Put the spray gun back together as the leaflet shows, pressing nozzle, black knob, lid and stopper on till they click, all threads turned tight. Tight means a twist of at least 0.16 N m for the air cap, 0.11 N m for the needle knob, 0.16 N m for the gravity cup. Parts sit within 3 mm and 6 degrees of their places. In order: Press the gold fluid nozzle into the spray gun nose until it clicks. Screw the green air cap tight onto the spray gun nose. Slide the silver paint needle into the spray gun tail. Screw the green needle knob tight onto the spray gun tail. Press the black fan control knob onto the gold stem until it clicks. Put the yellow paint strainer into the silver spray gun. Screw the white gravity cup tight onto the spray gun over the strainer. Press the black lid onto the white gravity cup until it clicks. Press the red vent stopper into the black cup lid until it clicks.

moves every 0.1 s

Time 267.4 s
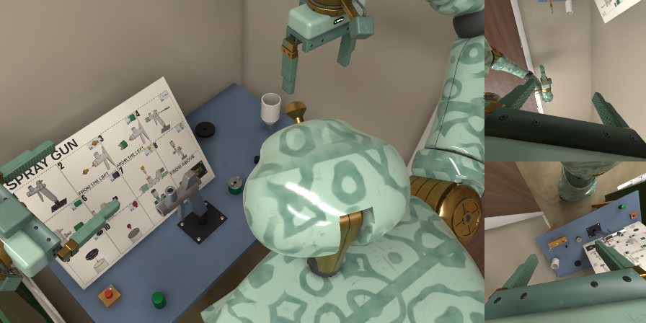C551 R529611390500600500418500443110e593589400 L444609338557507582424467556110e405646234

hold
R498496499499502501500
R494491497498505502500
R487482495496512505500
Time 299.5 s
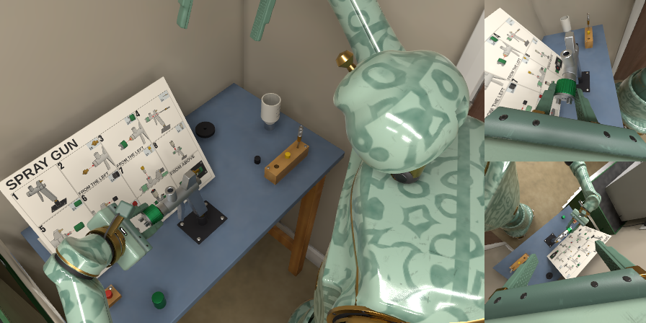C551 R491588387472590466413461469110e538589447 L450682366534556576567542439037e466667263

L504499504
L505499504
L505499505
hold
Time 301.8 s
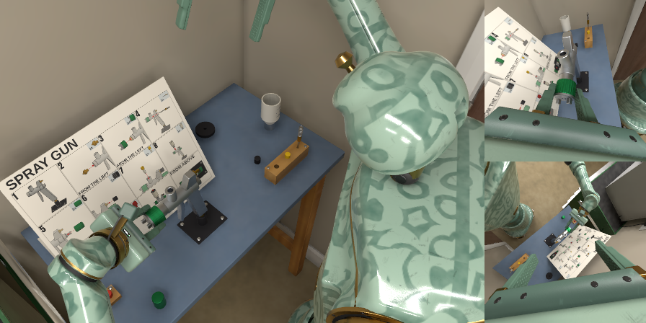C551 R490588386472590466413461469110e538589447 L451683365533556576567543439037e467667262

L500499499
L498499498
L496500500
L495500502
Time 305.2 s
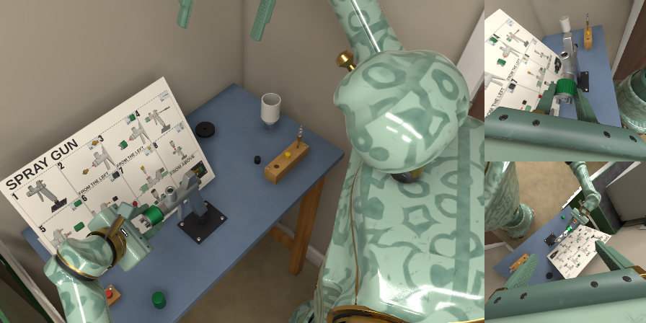C551 R491588387471590466413461469110e539589447 L451682365534555576567543439037e467667262

L503500500
L504500503
L504500504
L505500504
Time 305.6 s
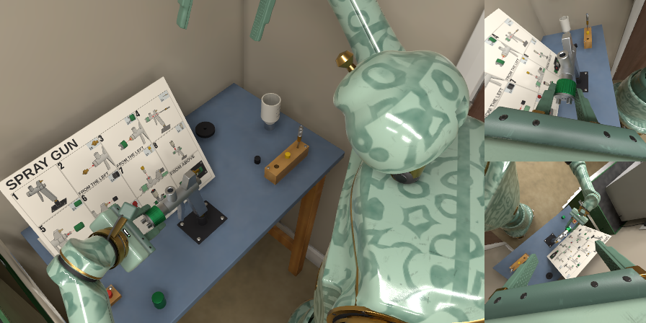C551 R491588387472590466413461469110e538589447 L451682365534556576567543439037e467667261

L506500505
hold
hold
hold
L504500503
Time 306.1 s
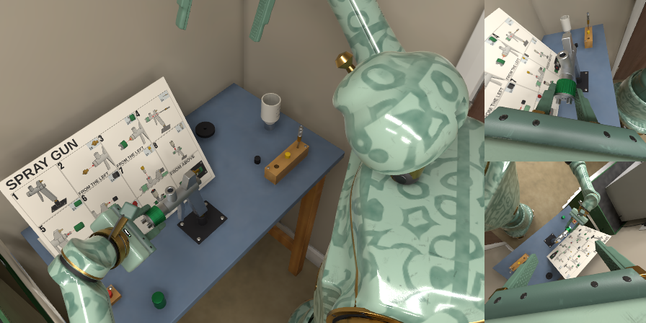C551 R490588386472590466413461469110e538589447 L451682365533556576567543440037e467667261

L503500502
L501500500
L499500499
L498502499
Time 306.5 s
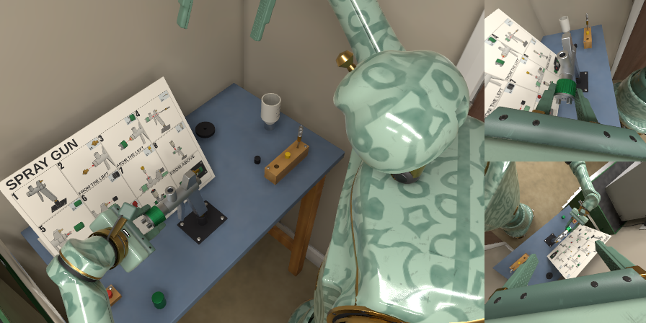C551 R491588387471590466413461469110e539589447 L451682365534556576567543439037e467667261

L498504500
L499503501
L501501502
L503501503
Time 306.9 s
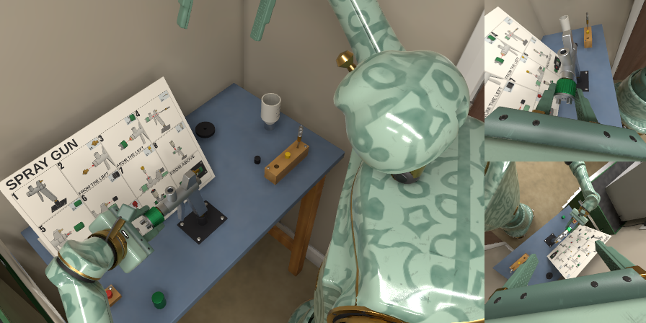C551 R491588387472590466413461469110e538589447 L451683365534555576567543439037e467667262

L504500504
L505501504
L505501505
hold
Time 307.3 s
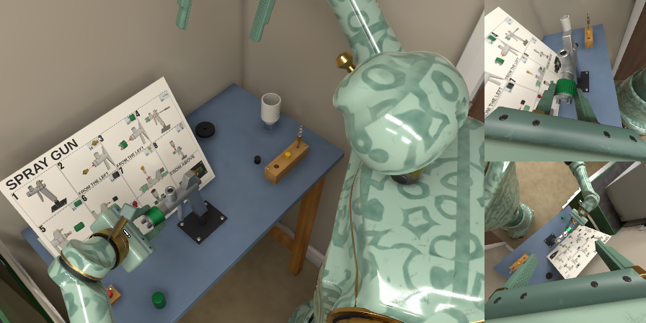C551 R490588386472590466413461469110e538589447 L451683366533555576567543440037e467667262

hold
L503501502
L500500499
L497500496
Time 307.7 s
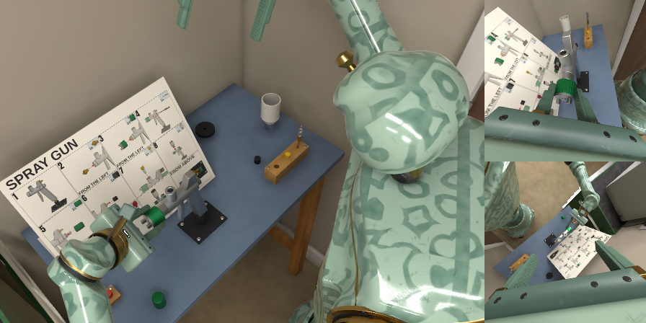C551 R491588387472590466413461469110e538589447 L451683366534555576567543439037e467667262

L494500493
L491500490
L491500490
L493500492
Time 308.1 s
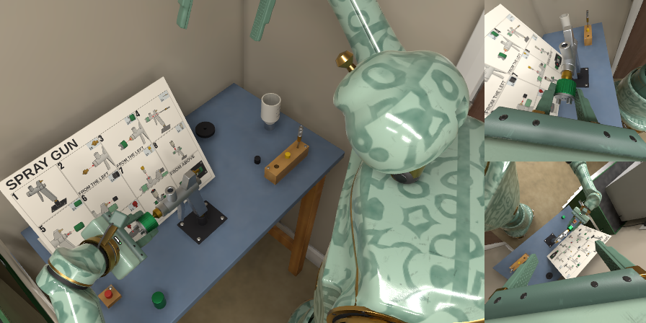C551 R491588387472590466413461469110e539589447 L447684362534555576567543439037e467666260

L495499494
L497499496
hold
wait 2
L501499501
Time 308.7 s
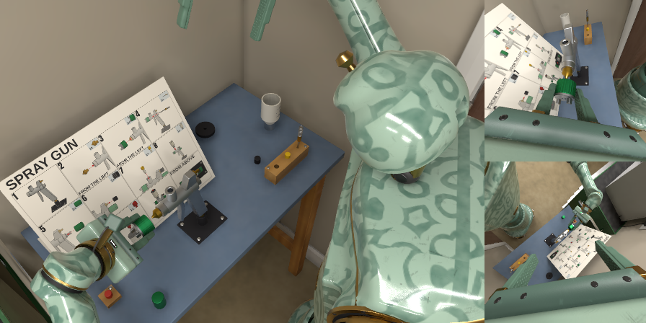C551 R491588387472590466413461469110e538589447 L446684360534556576567543439037e467666259

L502498502
L502497502
L503496503
L505496505
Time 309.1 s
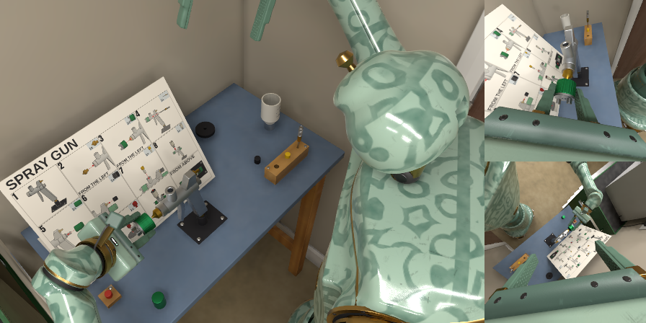C551 R491588387472590466413461469110e538589447 L447683361534556576567543439037e467666260

L507498507
L508499508
L509499508
L508499507
